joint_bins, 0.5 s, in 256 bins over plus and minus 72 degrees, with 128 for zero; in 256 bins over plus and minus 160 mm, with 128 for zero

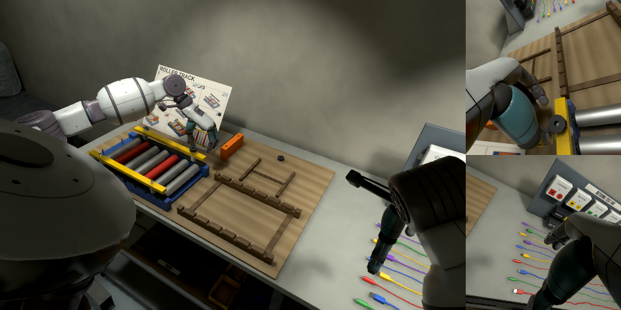R joints 105 59 -45 126 -111 102 -126, 635 -255 320, 0 0 -100, 100 0 0, 119, tips 21 -14 152, 30 130 154, 6 130 155. L joints 93 68 -56 86 106 -73 -45, 742 463 126, -1 0 -100, -54 84 0, 42, tips 19 -23 154, 30 -86 154, 6 -85 154. Torso joints 413. Base. Camera 128 -288 795, 59 55 -59, 71 -70 6

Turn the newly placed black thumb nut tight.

128 127 128 128 128 128 128 255 128 128 128 128 128 128 128 128 128 123 134 130 140 128 133 134 67 128 126 128 128 128 128 128 128 128 128 128 128 128
